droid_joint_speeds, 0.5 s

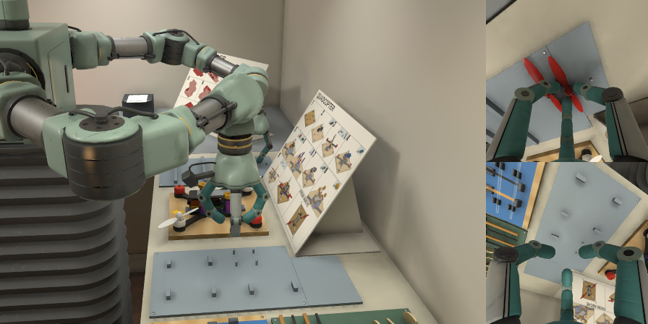R joints 86 57 -84 112 -129 114 111, 453 -297 127, 0 0 -100, 6 100 0, 40, tips 0 -28 133, 24 14 133, -24 14 133. L joints 88 41 -106 76 -112 85 13, 574 308 21, 0 0 -100, 100 6 0, 26, tips 0 21 146, 18 -10 147, -18 -10 147. Torso joints 366. Base. Camera 364 -1097 572, 12 92 -37, 99 -12 2

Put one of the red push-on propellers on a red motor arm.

[0.00, 0.00, 0.00, 0.00, 0.00, 0.00, 0.00, 0.72, 0.000, 0.000, 0.000, 0.000, 0.000, 0.000, 0.000, 0.000, 0.000, 0.00, 0.00, 0.00, 0.00, 0.00, -0.01, 0.01, 0.88, 0.000, -0.006, 0.000, -0.009, 0.004, 0.000, 0.007, 0.004, 0.000, 0.000, 0.000, 0.000, 0.000]
